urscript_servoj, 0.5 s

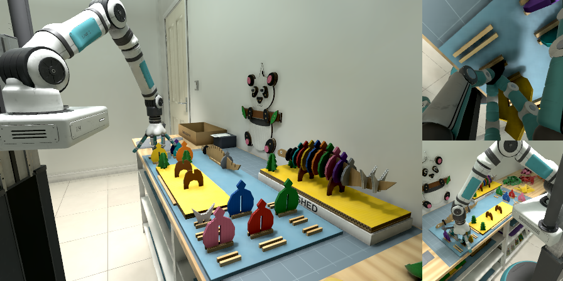R joints -63 47 101 0 32 136, 300 480 56, 0 0 -100, 29 -96 0, 3, tips 0 -9 146, 109 -35 133, 6 8 147, -6 7 147, -107 -35 135. Torso joints 750. Base. Camera 435 -670 371, 12 97 -22, 99 -13 -1
servoj([-1.1067, 0.8186, 1.7570, 0.0008, 0.5636, 2.3810])
rq_move(250)
set_thumb([0.000, -0.009, 0.146])
set_index([0.109, -0.035, 0.133])
set_middle([0.006, 0.008, 0.147])
set_ring([-0.006, 0.007, 0.147])
set_little([-0.107, -0.035, 0.135])
set_torso([0.750])
set_base([0.000, 0.000, 0.0000])

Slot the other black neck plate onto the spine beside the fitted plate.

servoj([-1.1036, 0.7564, 1.7743, 0.0012, 0.6079, 2.3779])
rq_move(243)
set_thumb([0.000, 0.013, 0.130])
set_index([0.100, -0.033, 0.140])
set_middle([-0.006, -0.009, 0.132])
set_ring([0.007, -0.010, 0.133])
set_little([-0.101, -0.033, 0.139])
